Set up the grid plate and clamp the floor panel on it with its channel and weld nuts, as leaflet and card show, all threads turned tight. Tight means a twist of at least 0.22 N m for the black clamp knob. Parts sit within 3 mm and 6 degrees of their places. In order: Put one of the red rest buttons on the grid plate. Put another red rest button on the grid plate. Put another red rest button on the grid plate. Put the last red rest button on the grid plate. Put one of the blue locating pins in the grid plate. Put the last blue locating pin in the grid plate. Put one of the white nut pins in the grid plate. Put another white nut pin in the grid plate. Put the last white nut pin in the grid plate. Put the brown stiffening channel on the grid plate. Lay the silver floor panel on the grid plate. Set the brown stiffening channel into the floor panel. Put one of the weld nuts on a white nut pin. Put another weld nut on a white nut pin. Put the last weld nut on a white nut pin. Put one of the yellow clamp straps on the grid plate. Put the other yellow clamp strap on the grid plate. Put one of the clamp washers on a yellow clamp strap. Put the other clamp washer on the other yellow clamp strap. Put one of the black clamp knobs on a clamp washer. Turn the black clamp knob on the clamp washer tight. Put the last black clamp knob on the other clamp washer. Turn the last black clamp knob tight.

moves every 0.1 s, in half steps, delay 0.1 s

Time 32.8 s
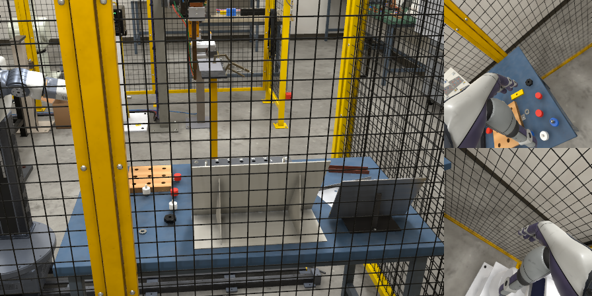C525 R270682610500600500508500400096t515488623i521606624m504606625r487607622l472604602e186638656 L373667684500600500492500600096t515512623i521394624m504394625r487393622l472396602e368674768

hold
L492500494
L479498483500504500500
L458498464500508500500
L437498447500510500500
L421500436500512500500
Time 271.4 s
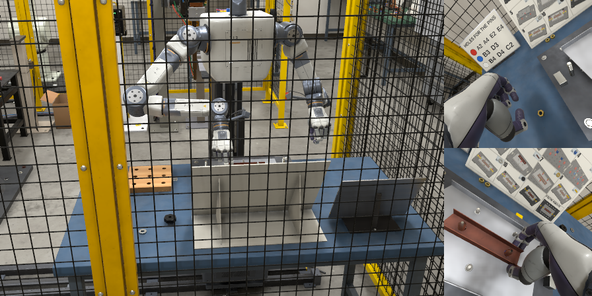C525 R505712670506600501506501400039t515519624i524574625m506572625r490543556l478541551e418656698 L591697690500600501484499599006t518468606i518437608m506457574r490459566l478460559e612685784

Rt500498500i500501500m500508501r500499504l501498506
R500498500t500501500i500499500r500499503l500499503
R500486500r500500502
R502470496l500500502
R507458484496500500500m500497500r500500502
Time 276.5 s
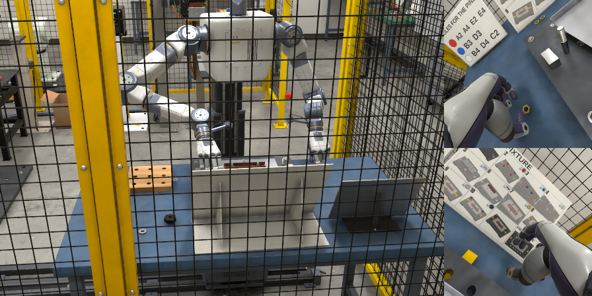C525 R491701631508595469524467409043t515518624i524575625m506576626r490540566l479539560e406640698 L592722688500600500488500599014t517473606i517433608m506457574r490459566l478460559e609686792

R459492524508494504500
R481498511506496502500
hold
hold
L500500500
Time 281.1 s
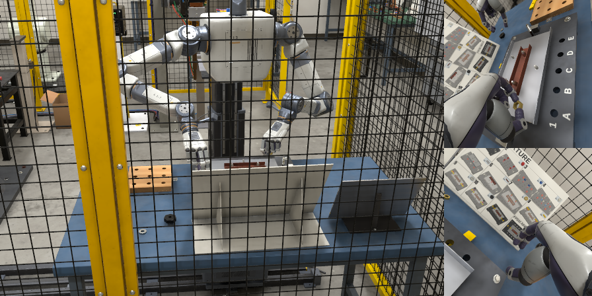C525 R481699637508597476530474408043t515518624i524575625m506576626r490540566l479539560e398632704 L544708685501600500577500564005t518468606i518439608m506456565r490458558l478458552e609683761

L434502495500540502500
L434502493500540500500
L434502493500540500500
L442502495500536502500
L452502496500528502500
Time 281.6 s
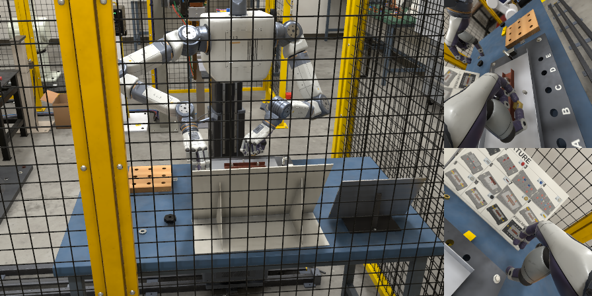C525 R481699637508597476530474408043t515518624i524575625m506576626r490540566l479539560e398632704 L527709683500600500594500533005t518468606i518439608m506456565r490458558l478458552e601681747

L468508500500520500500t499498499i501505497
L482518499500512500500
L490520501
hold
hold
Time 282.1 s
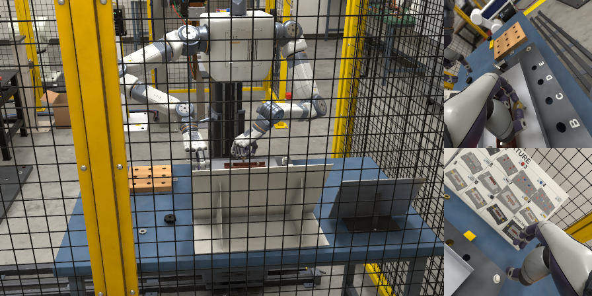C525 R481699637508597476530474408043t515518624i524575625m506576626r490540566l479539560e398632704 L521712683500600500598500520005t517468606i518439607m506456565r490458558l478458552e598681744

hold
L500502500500502500500
L500502500500504502500
L500504500500506502500
L500504500500506502500
L500506502
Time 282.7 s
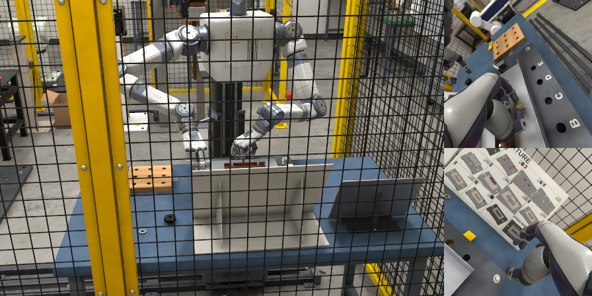C525 R481699637508597476530474408043t515518624i524575625m506576626r490540566l479539560e398632704 L521713683499600500598501518005t517468606i518439607m506456565r490458558l478458552e598681744

L500510502500502500500
L500518500
L500522500e493508510
L500516500
hold
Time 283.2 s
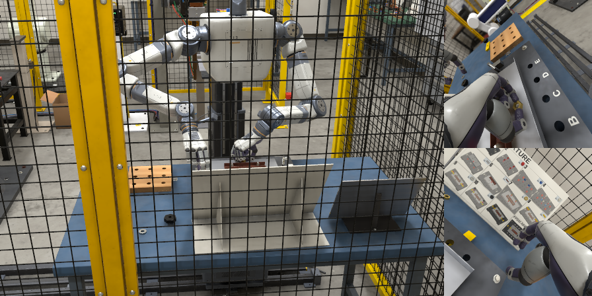C525 R481699637508597476530474408043t515518624i524575625m506576626r490540566l479539560e398632704 L521716683499600500599501516005t517468606i518439607m506456565r490458558l478458552e597682745

L500504500
hold
Li501504499
Lt500499500i500501500
Lt500501500i500499500
Lt500504501i499497500
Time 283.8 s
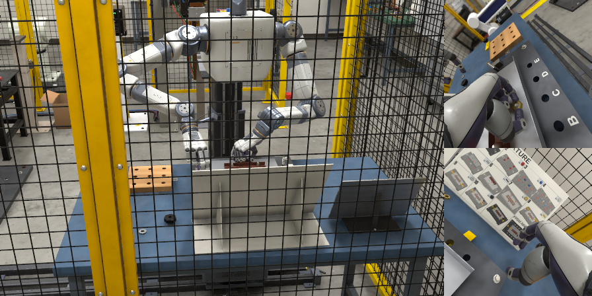C525 R481699637508597476530474408043t515518624i524575625m506576626r490540566l479539560e398632704 L521716683499600500599501516005t517468606i518439607m506456565r490458558l478458552e597682745

Lt499506501i499495500
Lt500507502i499493501m500501504r500502503l500501502
Lt500507502i499493501m500500506r501503504l501502505
Lt500506501m500501507r500501506
L502502500i499496501m500500506l500500503
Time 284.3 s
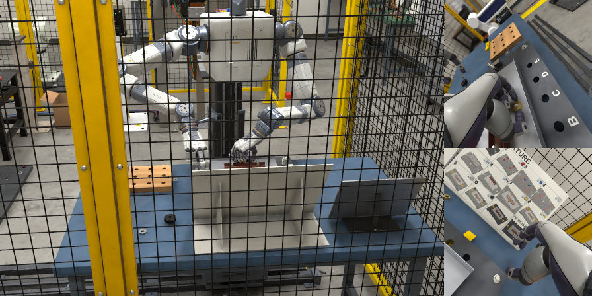C525 R481699637508597476530474408043t515518624i524575625m506576626r490540566l479539560e398632704 L521716683499600500599501516014t517473606i517432607m506456569r490460561l479460555e597682745

L502488500t500502500i500498500r500499504l500501503
L500468500t500497500i500503500m500500501r500500502l500500501
L498438500t501494499i501505499m500500497r500499498l501500498
L500422500r500500497
L500428500t500501500i500501500m500500501r500500501l500500502
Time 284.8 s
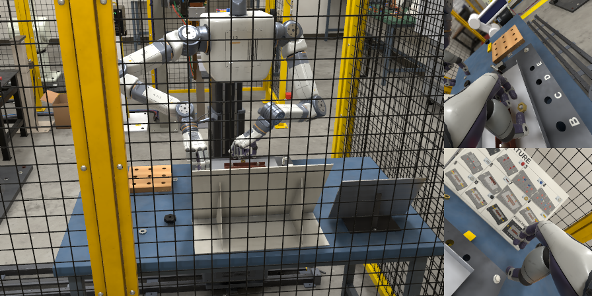C525 R481699637508597476530474408043t515518624i524575625m506576626r490540566l479539560e398632704 L521708683499600500599501516012t517472606i518434607m506457572r490459563l479460557e598680742

L500452500t500502501i500498501m500500503r500500502l500501503
L500476500r500500502
Lr500500502
hold
Lr500500501
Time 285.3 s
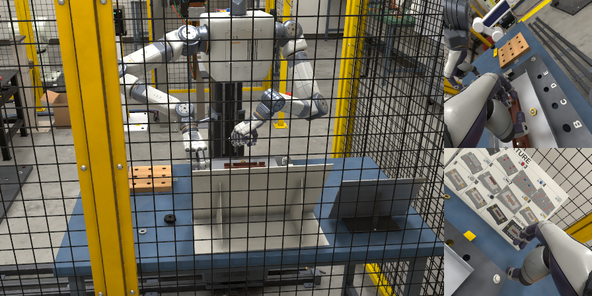C525 R481699637508597476530474408043t515518624i524575625m506576626r490540566l479539560e398632704 L521699683499600500599501516014t517473607i518433608m506457574r490460565l479461559e598678740

B500499499
B499493489
B496482472
B494470454
B494463444
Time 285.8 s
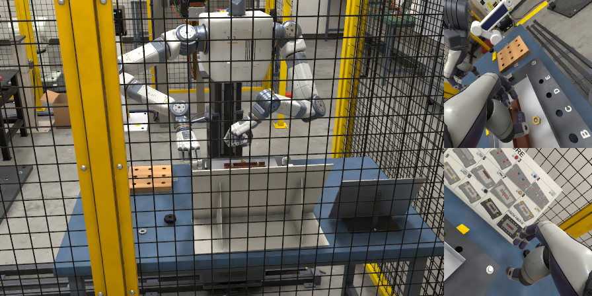C525 R466699639506597475523474406043t515518624i524575625m506576626r490540566l479539560e386632712 L509699682498600500600502509014t517473607i518433608m506457574r490460566l479461559e589678733

B495462444
B497469454
B499481471
hold
hold
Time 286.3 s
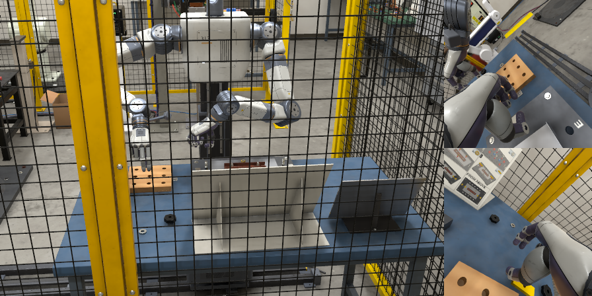C525 R431699645504597474510474404043t515518624i524575625m506576626r490540566l479539560e364632728 L479699682500600500600500495014t517473607i518432608m506457574r490460566l479461559e567678721

hold
hold
hold
hold
hold
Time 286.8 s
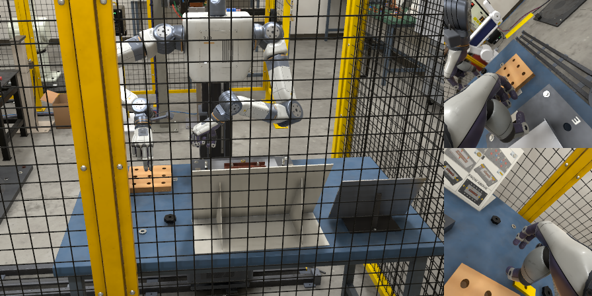C525 R433699645503597475510474404043t515518624i524575625m506576626r490540566l479539560e365632728 L481699682499600500600501495014t517473607i518432608m506457574r490460566l479461559e568678722

hold
hold
hold
L509502490500496500500
L525506477500490500500
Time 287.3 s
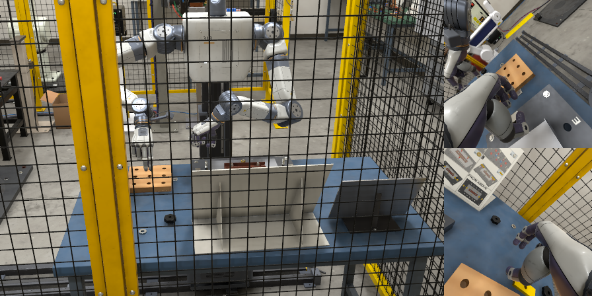C525 R433699645503597475510474404043t515518624i524575625m506576626r490540566l479539560e365632728 L482699682499600500600501496014t517473607i518432608m506457574r490460566l479461559e569678722

L548512460500480500500
L567516443500472500500
L577520434500470500500
L579520430500468500500
L579520430500466498500
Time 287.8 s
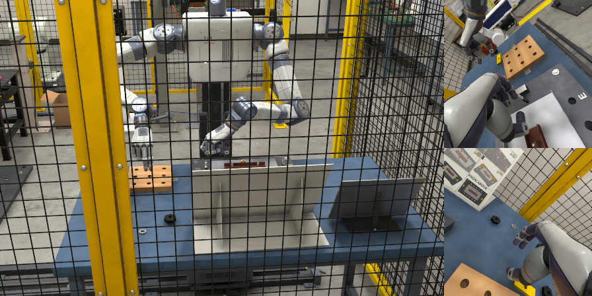C525 R433699645503597474510474404043t515518624i524575625m506576626r490540566l479539560e365632728 L496703669499600500599501516014t517473607i518432608m506457574r490460566l479461559e576678724

L580522428500466498500
L580522428498466500500
L581522430498468500500
L579520430500468498500
L581520430500468498500
